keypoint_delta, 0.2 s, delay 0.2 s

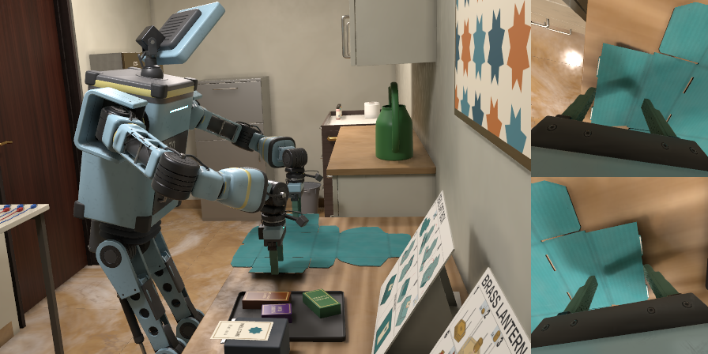R 0 580 1515, 1 100 4, -17 4 -98, 81. L 82 578 1996, -1 100 -4, -16 -4 -99, 82. Base. Camera 612, -1 21 98, 100 6 0

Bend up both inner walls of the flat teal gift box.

R502465526499499498501501507 L494465473499497499499501489 B500500500
